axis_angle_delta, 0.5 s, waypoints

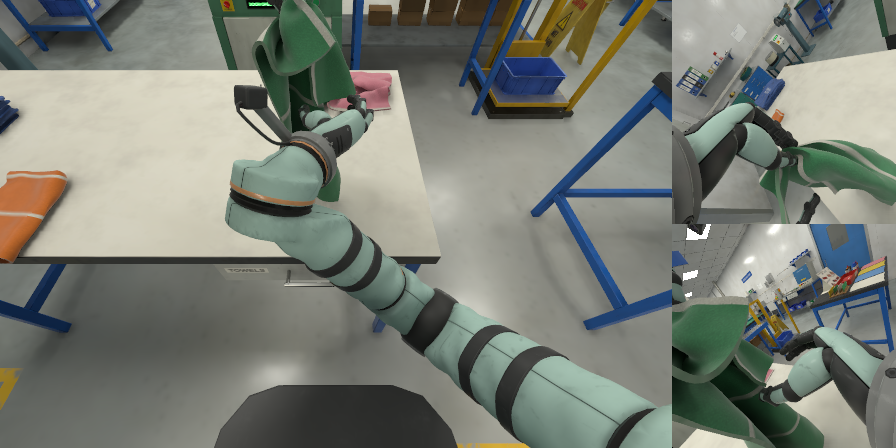R 522 9 1071, 94 24 -25, 25 -97 0, 55, tips 13 6 105, 17 73 106, 4 73 105. L 575 58 1178, 3 9 -100, -31 -95 -9, 4, tips 5 -24 105, 18 -39 104, 5 -43 106. Base. Head 0 46. Camera 166 0 1306, 56 0 -83, 0 -100 0

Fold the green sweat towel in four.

right position: 3.0 0.8 0.4; rotation: -0.18 0.77 -0.61 5.3; gripper: 5.3; thumb: 0.0 0.0 0.0; index: 0.0 0.0 0.0; middle: 0.0 0.0 0.0
left position: 0.0 0.0 0.0; rotation: -0.84 0.21 0.50 0.1; gripper: 0.0; thumb: 1.0 -2.3 -0.7; index: -0.2 0.8 -0.4; middle: -0.1 0.9 -0.4
base: -0.1 0.0 0.0
head: 0.0 -0.1
